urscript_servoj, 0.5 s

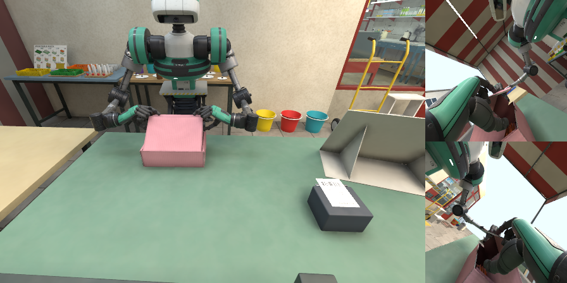R joints 19 29 -11 90 125 -87 -91, 414 -99 915, -4 85 -53, -16 52 84, 44, tips 16 7 124, 15 88 126, 7 43 75, -9 41 66, -21 39 59. L joints 24 25 -9 83 121 -96 -88, 423 110 917, -12 -83 -54, 18 52 -84, 43, tips 16 -7 125, 15 -87 126, 6 -43 75, -10 -40 66, -22 -39 60. Torso joints 251. Base. Camera 1199 136 1297, -85 3 -53, 3 100 1
servoj([0.3292, 0.4998, -0.1926, 1.5625, 2.1750, -1.5252, -1.5840]) # right
rq_move(139) # right
set_thumb([0.016, 0.007, 0.124]) # right
set_index([0.015, 0.088, 0.126]) # right
set_middle([0.007, 0.043, 0.075]) # right
set_ring([-0.009, 0.041, 0.066]) # right
set_little([-0.021, 0.039, 0.059]) # right
servoj([0.4162, 0.4284, -0.1497, 1.4457, 2.1144, -1.6781, -1.5279]) # left
rq_move(142) # left
set_thumb([0.016, -0.007, 0.125]) # left
set_index([0.015, -0.087, 0.126]) # left
set_middle([0.006, -0.043, 0.075]) # left
set_ring([-0.010, -0.040, 0.066]) # left
set_little([-0.022, -0.039, 0.060]) # left
set_torso([0.251])
set_base([0.000, 0.000, 0.0000])

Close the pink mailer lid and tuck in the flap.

servoj([0.3203, 0.6537, -0.0819, 1.6742, 2.2141, -1.4307, -1.3780]) # right
rq_move(115) # right
set_thumb([0.015, 0.001, 0.125]) # right
set_index([0.015, 0.093, 0.126]) # right
set_middle([0.007, 0.044, 0.075]) # right
set_ring([-0.010, 0.041, 0.066]) # right
servoj([0.5872, 0.5317, -0.1330, 1.3280, 2.0713, -1.7339, -1.4507]) # left
rq_move(138) # left
set_thumb([0.015, -0.007, 0.124]) # left
set_index([0.015, -0.087, 0.125]) # left
set_middle([0.006, -0.044, 0.075]) # left
set_little([-0.021, -0.039, 0.059]) # left
set_base([0.000, 0.000, -0.0001])
